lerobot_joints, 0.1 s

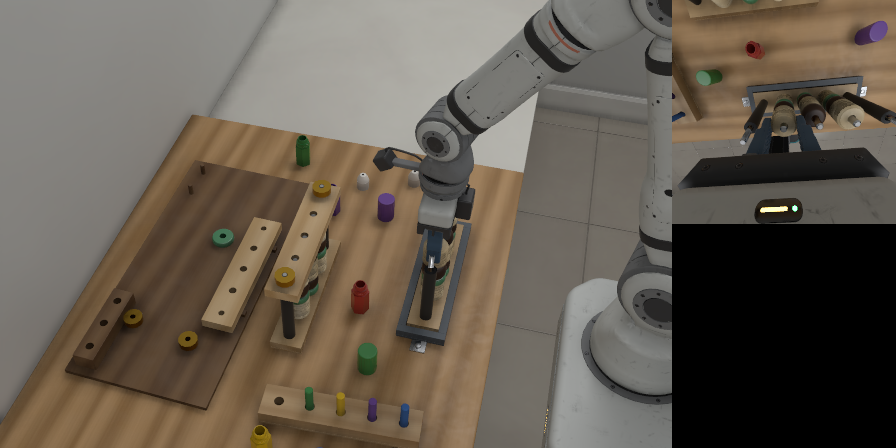R joints 16 8 139 0 33 -17, 371 -90 135, -1 1 -100, 0 -100 -1, 34. Torso joints 509. Base. Camera 274 777 1082, 19 -66 -72, -96 -27 -1
{"j1.pos": 16.3, "j2.pos": 8.1, "j3.pos": 139.2, "j4.pos": 0.5, "j5.pos": 33.3, "j6.pos": -16.8, "grip.pos": 31, "t1.pos": 508.6, "forward.pos": 0.0, "left.pos": 0.0, "turn_left.pos": 0.0}

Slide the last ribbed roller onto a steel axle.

{"j1.pos": 16.3, "j2.pos": 9.1, "j3.pos": 139.5, "j4.pos": 0.5, "j5.pos": 31.9, "j6.pos": -16.9, "grip.pos": 45, "t1.pos": 508.6, "forward.pos": 0.0, "left.pos": 0.0, "turn_left.pos": 0.0}
